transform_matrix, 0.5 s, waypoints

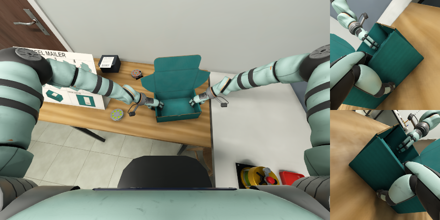R 476 -180 16, 8 8 -99, -8 99 8, 3, tips 12 32 102, 18 47 104, 4 48 104. L 448 46 25, 10 -17 -98, -10 98 -18, 21, tips 13 -26 103, 18 -60 105, 4 -60 105. Base. Head 0 53. Camera 122 -1 581, 50 0 -87, 0 -100 0
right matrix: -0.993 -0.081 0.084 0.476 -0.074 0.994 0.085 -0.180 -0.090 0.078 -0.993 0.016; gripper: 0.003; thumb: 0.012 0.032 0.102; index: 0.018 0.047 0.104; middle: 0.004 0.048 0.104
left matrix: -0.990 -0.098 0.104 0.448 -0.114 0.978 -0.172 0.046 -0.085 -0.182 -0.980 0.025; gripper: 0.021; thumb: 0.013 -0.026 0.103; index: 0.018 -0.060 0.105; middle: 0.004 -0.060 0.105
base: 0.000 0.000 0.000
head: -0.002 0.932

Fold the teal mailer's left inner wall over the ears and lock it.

right matrix: -0.993 -0.083 0.080 0.476 -0.076 0.993 0.088 -0.181 -0.087 0.081 -0.993 0.005; gripper: 0.000; thumb: 0.016 0.052 0.093; index: 0.017 0.034 0.098; middle: 0.004 0.042 0.101
left matrix: -0.990 -0.082 0.118 0.448 -0.115 0.942 -0.315 0.051 -0.086 -0.325 -0.942 0.025; gripper: 0.001; thumb: 0.015 -0.043 0.097; index: 0.017 -0.042 0.100; middle: 0.004 -0.049 0.101
